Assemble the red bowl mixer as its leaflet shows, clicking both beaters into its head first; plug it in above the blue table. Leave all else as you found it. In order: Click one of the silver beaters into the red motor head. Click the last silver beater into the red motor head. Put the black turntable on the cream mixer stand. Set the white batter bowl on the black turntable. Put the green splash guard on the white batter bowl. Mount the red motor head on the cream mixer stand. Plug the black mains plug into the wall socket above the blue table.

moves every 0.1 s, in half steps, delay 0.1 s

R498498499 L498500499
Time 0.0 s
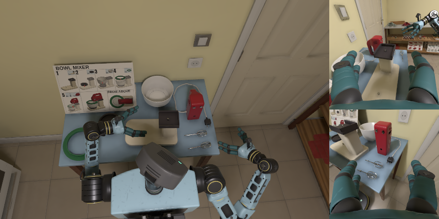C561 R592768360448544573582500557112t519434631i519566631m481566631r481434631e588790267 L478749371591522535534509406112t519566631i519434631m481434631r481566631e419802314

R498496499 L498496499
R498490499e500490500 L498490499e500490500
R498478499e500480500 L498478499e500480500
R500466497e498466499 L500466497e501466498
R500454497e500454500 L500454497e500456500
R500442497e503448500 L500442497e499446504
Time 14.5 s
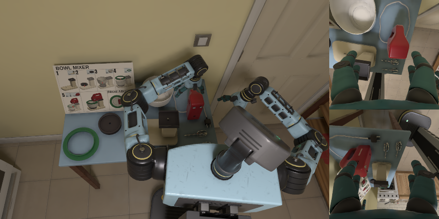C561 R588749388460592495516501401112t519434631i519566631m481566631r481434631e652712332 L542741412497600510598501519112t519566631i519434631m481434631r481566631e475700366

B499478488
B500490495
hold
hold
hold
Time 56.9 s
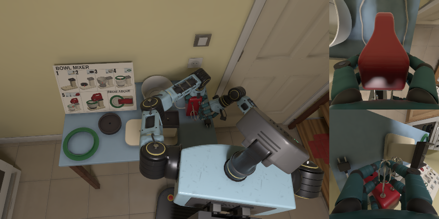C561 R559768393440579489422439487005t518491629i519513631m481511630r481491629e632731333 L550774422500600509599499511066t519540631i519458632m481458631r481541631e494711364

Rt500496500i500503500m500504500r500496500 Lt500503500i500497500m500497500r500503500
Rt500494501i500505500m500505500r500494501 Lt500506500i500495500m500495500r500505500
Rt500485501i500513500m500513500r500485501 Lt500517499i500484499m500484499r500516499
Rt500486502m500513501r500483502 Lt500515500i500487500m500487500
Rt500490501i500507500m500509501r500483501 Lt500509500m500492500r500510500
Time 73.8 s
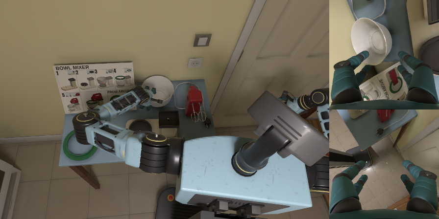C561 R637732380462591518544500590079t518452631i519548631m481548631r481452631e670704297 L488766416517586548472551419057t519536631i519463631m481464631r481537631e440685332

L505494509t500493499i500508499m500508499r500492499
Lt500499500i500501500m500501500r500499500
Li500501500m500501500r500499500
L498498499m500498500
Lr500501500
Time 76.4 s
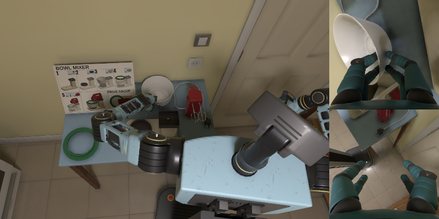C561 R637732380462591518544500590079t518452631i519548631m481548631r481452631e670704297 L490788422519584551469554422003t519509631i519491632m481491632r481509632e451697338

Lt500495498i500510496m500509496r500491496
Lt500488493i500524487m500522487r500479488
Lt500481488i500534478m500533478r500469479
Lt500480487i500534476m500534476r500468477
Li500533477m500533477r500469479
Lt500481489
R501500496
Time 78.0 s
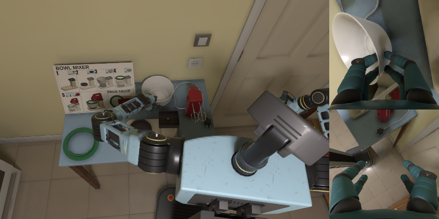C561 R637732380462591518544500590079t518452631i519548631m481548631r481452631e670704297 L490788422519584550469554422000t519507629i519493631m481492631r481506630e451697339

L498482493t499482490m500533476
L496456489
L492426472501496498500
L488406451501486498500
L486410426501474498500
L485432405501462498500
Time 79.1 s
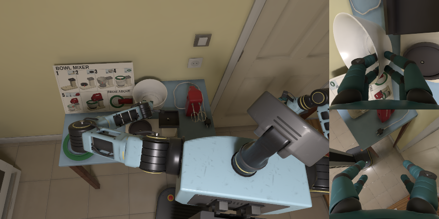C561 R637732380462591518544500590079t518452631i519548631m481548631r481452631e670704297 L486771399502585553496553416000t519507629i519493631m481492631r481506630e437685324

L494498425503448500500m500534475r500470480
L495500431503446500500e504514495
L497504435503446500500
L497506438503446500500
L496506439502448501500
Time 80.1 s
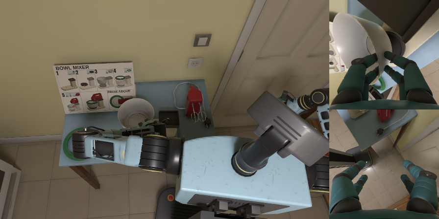C561 R637732380462591518544500590079t518452631i519548631m481548631r481452631e670704297 L485773371469584544550554432000t519506629i519493631m481492631r481506630e439693320

Lt499483491i500533476r500471481
L508502484
hold
hold
hold
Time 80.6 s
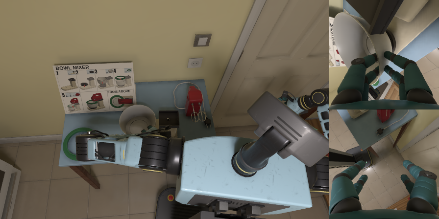C561 R637732380462591518544500590079t518452631i519548631m481548631r481452631e670704297 L488774364467584542553554434000t519506629i519493631m481492631r481506630e440696319

hold
hold
hold
L500500497
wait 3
Lm500534474
hold
hold
L501500498
L504504498503500503500
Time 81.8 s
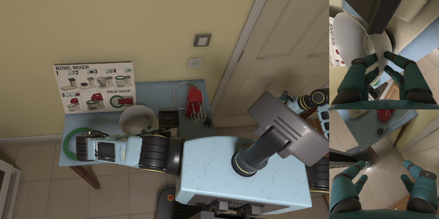C561 R637732380462591518544500590079t518452631i519548631m481548631r481452631e670704297 L488775364467584542553554434000t519506629i519493631m481492631r481506630e441697319

L505508497
L508510496503498503500t500484492i500534476
L508510496503498503500
L505510497
L503512497
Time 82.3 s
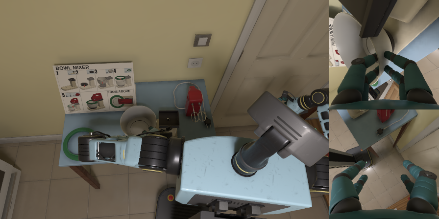C561 R637732380462591518544500590079t518452631i519548631m481548631r481452631e670704297 L489776364466584543553555435000t519506629i519493631m481492631r481506630e442699319

L503512497t499484492m500535473
L500510497
L500506497
hold
hold
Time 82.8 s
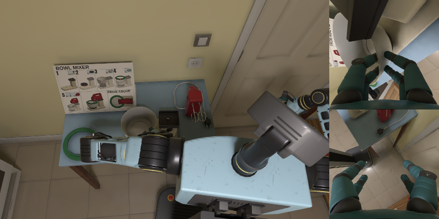C561 R637732380462591518544500590079t518452631i519548631m481548631r481452631e670704297 L490779364465583543553555435000t519507629i519493631m481492631r481506630e443700318

hold
Lt500492496i500519490m500520489r500485492
L498500499t501500500i500499500m500499500r500501500
Lt500502500i500498500m500498500r500502500
Lt500504500i500496500m500496500r500504500
Lt499512500i500489499m500490499r500512500
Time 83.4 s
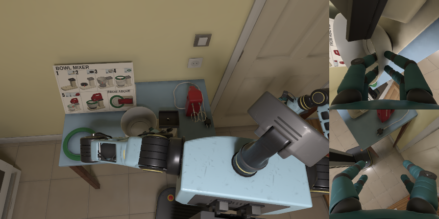C561 R637732380462591518544500590079t518452631i519548631m481548631r481452631e670704297 L490779364465583543552555435001t519508630i519490632m481490632r481507630e443700318

Lt499518501i500484499m500485499r500518501
L500500497t499512501i500487499m500488499r500514501
Li500494500m500494500r500507501
Lt500500501r500502500
hold
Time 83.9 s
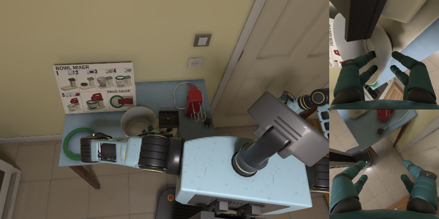C561 R637732380462591518544500590079t518452631i519548631m481548631r481452631e670704297 L490779364465583543552556435031t518524631i519476631m481476631r481523631e443701318

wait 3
L500482497492500494500
L500464497483500486500
L500440497474500478500
L493430499468498473500t500506500i500495500m500495500r500505500
L460436508469494474500
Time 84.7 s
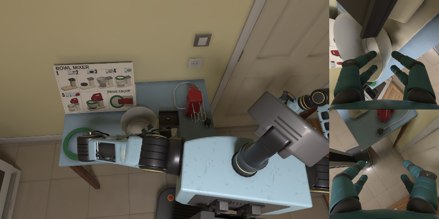C561 R637732380462591518544500590079t518452631i519548631m481548631r481452631e670704297 L490775364470588537555548432030t518523631i519476631m481476631r481523631e440696319

L421454517474486476500r500505500
L386472528483480480500t500507500i500492500m500492500r500508500
L366486537488476483500t500505500i500495500m500495500r500506500
L356494539492474485500t500510500i500489500m500489500r500511500
L353498539493474486500t500504500i500495500m500495500r500505500
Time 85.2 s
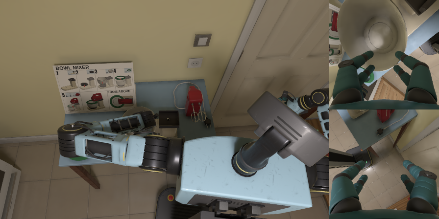C561 R637732380462591518544500590079t518452631i519548631m481548631r481452631e670704297 L475767367482596519567526431047t518532631i519469631m481469631r481532631e432675317

L352498538492474488500t500512500i500487500m500487500r500513500
L351498535493474489500t500505500i500494500m500494500r500505500
L351496527493474489500t500515500i500484500m500484500r500516500
L349492516493474489500t500505500i500494500m500494500r500506500
L348488502493474489500t500515500i500484500m500484500r500516500
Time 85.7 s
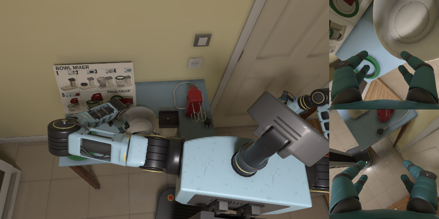C561 R637732380462591518544500590079t518452631i519548631m481548631r481452631e670704297 L443767375488599509582515444077t518547632i519454632m481454632r481546631e430663314

L350486487495476488500t500506499i500493499m500493499r500507499
L353482474493476489500t500514500i500483499m500483499r500517499
L357478462495478491500t500507499i500493499m500493499r500507499
L363476452495478491500t500517495i500483495m500483495r500517495
L373476447495480491500t500506498i500494499m500494499r500506499
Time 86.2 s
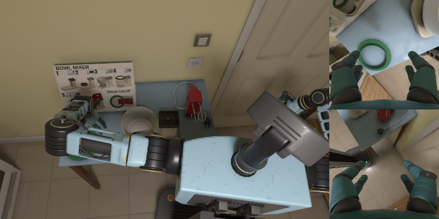C561 R636732380462591518544500590079t518452631i519548631m481548631r481452631e670704297 L416765373495600503590506457107t518561632i519438631m481438631r481562631e430660313

L393478450495484493500t500515492i500484492m500484492r500516492
L419480459497488495500t500523485i500476485m500476485r500524485
L449486474t500523485i500476484m500476484r500524484
hold
Lt500508494
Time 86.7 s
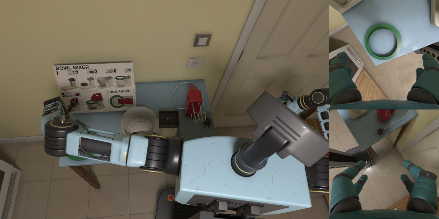C561 R636731380462591518544500590079t518452631i519548631m481548631r481452631e670704297 L395761365500600500594500467112t518586618i519414619m481414619r481586619e430661313

L501498496499500502500
hold
hold
L501500498
R503508497e500508500 L500508497e498514499
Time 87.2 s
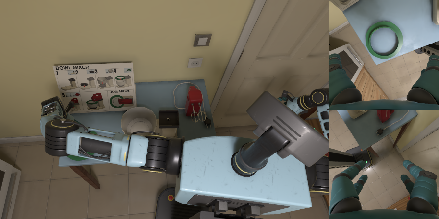C561 R636732380462591518544500590079t518452631i519548631m481548631r481452631e670704297 L394761364500600500594500467112t518593614i519408615m481408615r481590616e430661313

R503522497e500522500 L501522498e500528497
R503540497e500538500 L501538498e500544500
R501556498e498550499 L501554498e500556503
R501564498e498556499 L503562497e500562503
R501562498e498558499 L503560497e500560503
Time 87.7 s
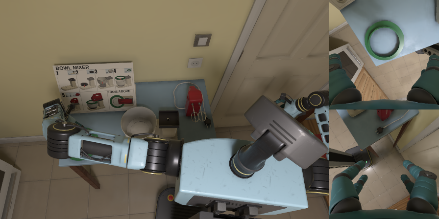C561 R637737380462591518544500590079t518452631i519548631m481548631r481452631e670709297 L394766364500600500594500467112t518593614i519408615m481408615r481590616e430667313

R501560498e498558499 L503558497e500560500
R503554497e500556500 L501554496e500556500
R501556496e500556500 L501554498e502558501
R501554496e500556500 L501554498e500558503
R501554498e500556500 L501552498e500556500
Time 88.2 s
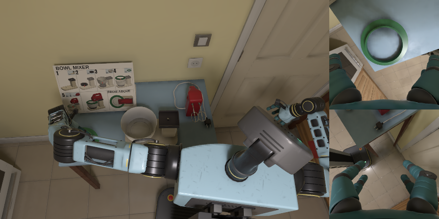C561 R637749380462591518544500590079t518452631i519548631m481548631r481452631e669720297 L394778364500600500594500467112t518593614i519408615m481408615r481590616e430678313

R501546498e502554504 L501546498e500550497
R501532498e502542504 L501530498e500536497
hold
hold
hold
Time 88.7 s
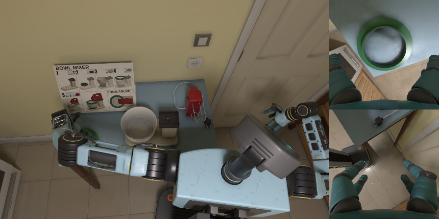C561 R636757380462591518544500590079t518452631i519548631m481548631r481452631e670729297 L394786364500600500594500467112t518593614i519408615m481408615r481590616e430687313

hold
L503526497
L504552495
L504578495
L504588495
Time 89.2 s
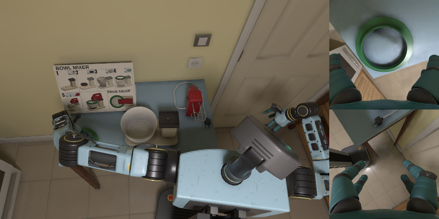C561 R637758380462591518544500590079t518452631i519548631m481548631r481452631e670730297 L394790364500600500594500467112t518593614i519408615m481408615r481590616e430690313

L504582495
L503566497
L503542497
L503522497
hold
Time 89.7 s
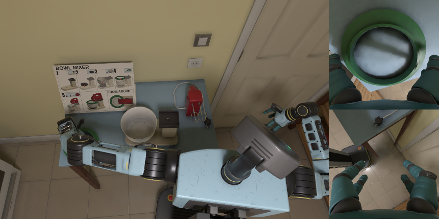C561 R636758380462591518544500590079t518452631i519548631m481548631r481452631e670730297 L395805364500600499594499467112t518593614i519408615m481408615r481590616e432701317

Lt500493504i500507504m500507504r500493504
Lt500487508i500513508m500513508r500487508
Lt500487508i500513508m500513508r500487508
Lt500488508i500513508m500513508r500488508
Lt500496503i500501500m500501500r500500499
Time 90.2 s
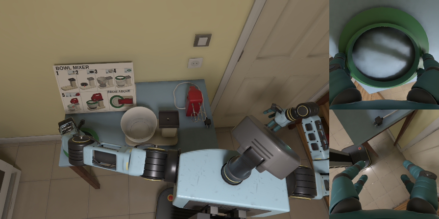C561 R636758380462591518544500590079t518452631i519548631m481548631r481452631e670730297 L395806364500600500594500467112t518582621i519417621m481418621r481582622e432702317

Lt500493503i500512506m500512506r500488506
Lt500484506i500526511m500526511r500474510
Lt500477509i500537513m500537513r500463512
Lt500478508
hold
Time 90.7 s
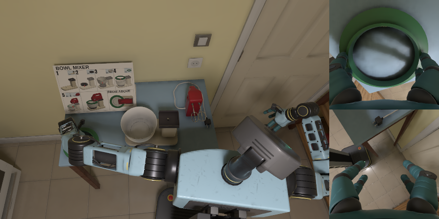C561 R637758380462591518544500590079t518452631i519548631m481548631r481452631e670730297 L395805363500600500594500467112t519578623i519420622m481420622r481579623e432702317

hold
L510476500501502498500
L519448503501504498500i500536511m500536511
L530412507501508498500
L543386507500512500500
L558374512500516500500
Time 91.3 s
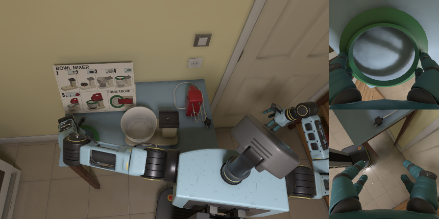C561 R636758380462591518544500590079t518452631i519548631m481548631r481452631e670730297 L398797365500600500593500464112t519578623i519420622m481420623r481579623e431695315

L571374515501518498500
L586384522500520497500
L598396526500522497500
L611412532498524499500
L621428535498526499500
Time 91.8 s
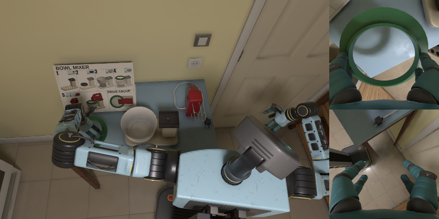C561 R636758380462591518544500590079t518452631i519548631m481548631r481452631e670730297 L413774369500600501588501452112t519578623i519420622m481421623r481579623e431676309

L630444537500528497500
L635456541500528497500
L636466543501528498500
L636472540500526500500
L628478536501524498500
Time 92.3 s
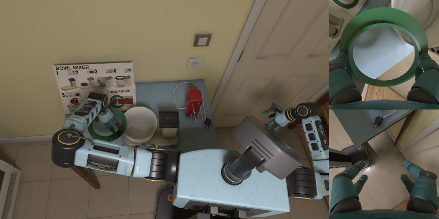C561 R637758380462591518544500590079t518452631i519548631m481548631r481452631e670730297 L439765376500600500577500436112t519578623i519420622m481421623r481579623e431673309

L622486528501520498500
L610494521501516498500
L599502515501512498500
L588506510500510500500
L580510507500508500500
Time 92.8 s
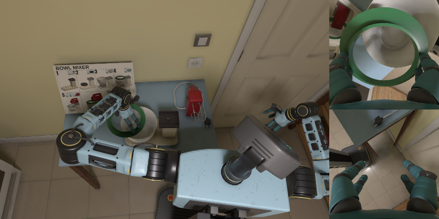C561 R637758380462591518544500590079t518452631i519548631m481548631r481452631e670730297 L462763381500600500569500427112t519578623i519420622m481421623r481578623e430684314

L571510505501506498500
L561510501501506498500
L541506500
L523504498
L510500498
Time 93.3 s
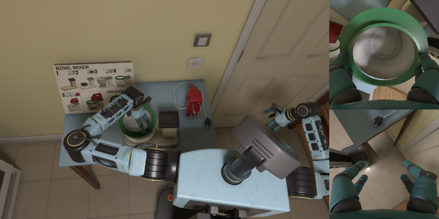C561 R637758380462591518544500590079t518452631i519548631m481548631r481452631e670730297 L474765382500600500565500424112t519578623i519420622m481421623r481578623e432697319

hold
Lt498480508i501536511m501535511r501465510
hold
L501500498
L501504498i501536511m501535511r501465510
L503508497i501536511m501535511r501465510
L503512497i501536511m501535511r501465510
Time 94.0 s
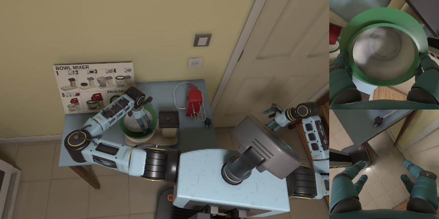C561 R637758380462591518544500590079t518452631i519548631m481548631r481452631e670730297 L475766383501600500565500424112t519578623i519420622m481421623r481578623e432698320

L505512497i501536511m501535511r501465510
L504514498499500502500i501536511m501535511r501465510
L503514497i501536511m501535511r501465510
L501514498i501536511m501535511r501465510
L500514497i501536511m501535511r501465510
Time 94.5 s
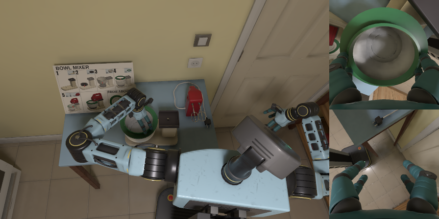C561 R637758380462591518544500590079t518452631i519548631m481548631r481452631e670730297 L476769382500600500565500424112t519578623i519420622m481421623r481578623e433700320

Li501536511m501535511r501465510
Li501536511m501535511r501465510
Li501536511m501535511r501465510
Li501536511m501535511r501465510
Li501536511m501535511r501465510
Li501536511m501535511r501465510
L500500497t499484506i501529510m501528510r501473509
Lt499494503i500510505m500510505r500490505
Lt500501499i500499499m500499499r500501499
Lt500503499i500497498m500497498r500503498
Lt500506497i500495497m500495497r500505497
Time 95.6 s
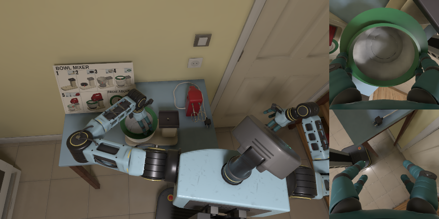C561 R637758380462591518544500590079t518452631i519548631m481548631r481452631e670730297 L476770382500600500565500424112t519579622i519419621m481419621r481580622e433701320

Lt500513492i500486490m500486490r500515489
Lt500513492i500487491m500487491r500514490
Li500490493m500490493r500510493
Li500495496
Lt500501499
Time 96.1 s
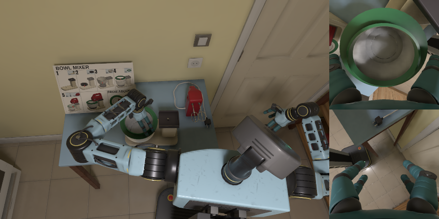C561 R637758380462591518544500590079t518452631i519548631m481548631r481452631e670730297 L476770382500600500565500424112t519594613i519406613m481407614r481592615e433701320

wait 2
L501470498
L503442503503498500500t500498502i500501501m500502502r500499501
L519416521508492496500t500496504i500506506m500507506r500494506
L537408543514484493500t500495504i500505504m500505504r500495504
L558420571520476488500i500504503m500504503r500496503
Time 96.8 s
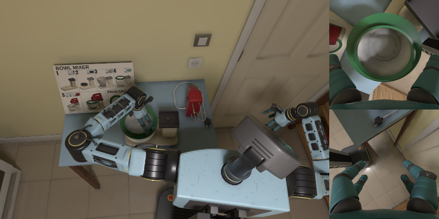C561 R637758380462591518544500590079t518452631i519548631m481548631r481452631e670730297 L476763383500600501566501425112t519593615i519407614m481407614r481593614e432699320

L573436591524470486500t500491504i500509504m500509505r500492504
L584450603527466483500t500491505i500509504m500504502r500491504e550570575
L591458606528464485500t500489507i500509505m500510506r500491505
L602464603526460485500t500495503i500507504m500510506r500491506
L611468595523458488500t500491506i500510507m500510507r500492506
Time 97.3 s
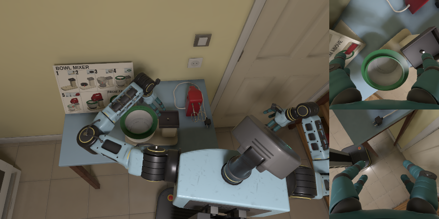C561 R637758380462591518544500590079t518452631i519548631m481548631r481452631e670730297 L490751401508598517580504440112t519581622i519418621m481416620r481582621e440710332

L621476582515454489500i500506504r500493504
L629484570506452492500t500489506i500510506m500510506r500492504
L634492554498452496500t500494503i500506503m500507503r500492504
L634500538491452498500t500495503i500511505m500507504r500495503
L633506524484452500500t500496502i500504503m500505503r500496503
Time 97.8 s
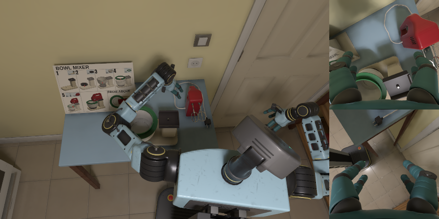C561 R637758380462591518544500590079t518452631i519548631m481548631r481452631e670730297 L514746418507596526595502468112t519569629i519429628m481429629r481571628e460719351

L631510515480454499500i500509502m500509502r500494502
L626512511479456501500t500495501m500505501e632484554
L619512507479458501500t500495500m500505500r500494500
L600510505482464500500t500495500i500504500m500504500r500495500
L578508503487472500500t500496500r500495500
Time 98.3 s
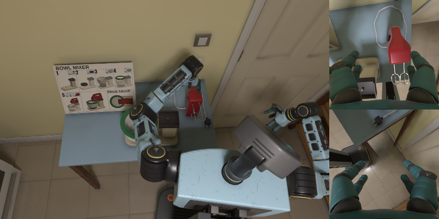C561 R637758380462591518544500590079t518452631i519548631m481548631r481452631e670730297 L539748421501599514600499499107t519563631i519439631m481438631r481563631e486718363

L547506500492482501500t500494501i500511502m500510502r500490502
L523502498t500499500i500501500m500501500r500499500
L507500498t500493501i500511502m500511502r500489502
Lt500502499i500496499m500497499r500503499
hold
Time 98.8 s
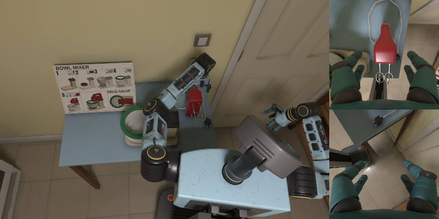C561 R637758380462591518544500590079t518452631i519548631m481548631r481452631e670730297 L550750422499600507599501512095t519557632i519445632m481445632r481556632e498716366

Lt500504499
Lr500503499
hold
hold
L494498498
hold
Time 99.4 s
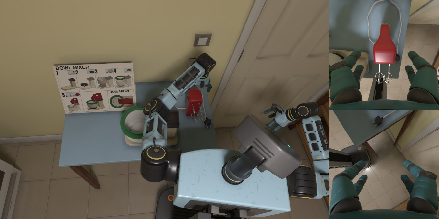C561 R637758380462591518544500590079t518452631i519548631m481548631r481452631e670730297 L550750422499600507599500512101t519559631i519442631m481442631r481559631e498716366

hold
hold
hold
L500526497493502496500
L500552497485502496500
L501580496480504496500
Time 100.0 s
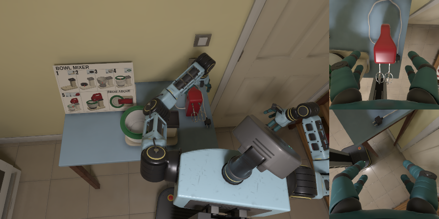C561 R637758380462591518544500590079t518452631i519548631m481548631r481452631e670730297 L550750422499600506599500512101t519559631i519442631m481442631r481559631e498716365

L501594496478504498500t500499500r500499500
L499598494481502497500t500494501i500509502m500509502r500490502
L498592496487502497500t500496500i500504500m500504500r500496500
L498580496491500498500t500493501i500511502m500511502r500489502
L498566496t500500499i500499499m500499499r500501499
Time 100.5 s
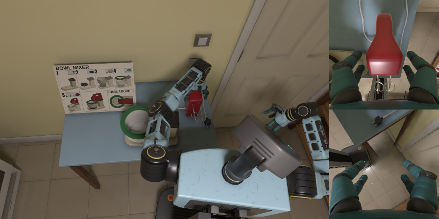C561 R637758380462591518544500590079t518452631i519548631m481548631r481452631e670730297 L550768421501600492599500510092t519555632i519446632m481446632r481554632e503718364

L498544496498500499500
hold
Lt500501500
L497500497500500500500t500493501i500505500m500504500r500495500
Lt500487501i500511500m500511500r500488500
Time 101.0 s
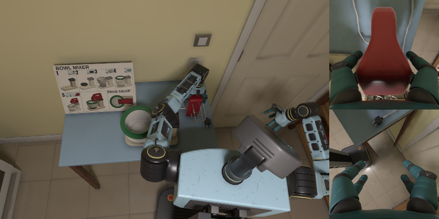C561 R637758380462591518544500590079t518452631i519548631m481548631r481452631e670730297 L550777421502599490600499510093t519555631i519446631m481446631r481554631e506720363

Lt500488500i500511500r500488500
Lt500490500i500511500m500510500r500488500
Lt500496500i500509500m500509500r500495500
Lt500502500i500499500m500504500r500501500
Lt500492499i500513499m500512499r500486499
